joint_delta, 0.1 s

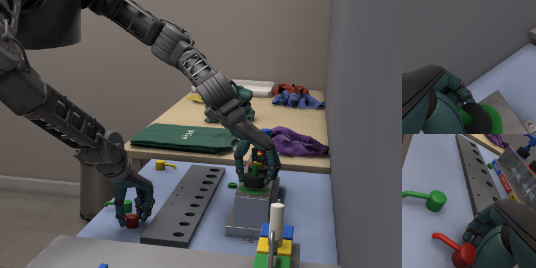R joints 44 66 -101 115 31 -19 17, 318 -191 22, 0 0 -100, 50 87 0, 43, tips 15 18 124, 24 76 125, 6 76 126, -10 40 66. L joints 61 -7 -85 56 25 -67 74, 599 -133 132, 0 0 -100, -100 0 0, 42, tips 15 -17 124, 24 -74 125, 6 -74 125, -10 -40 59. Torso joints 461. Base. Camera 712 -1510 559, -17 96 -23, 98 19 4

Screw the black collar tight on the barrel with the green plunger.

R500500500500500500500501t500499500i500500500m500500500r500500500 L500507500507505511483485t504456484i497524493m499523492r500499499 B500500500
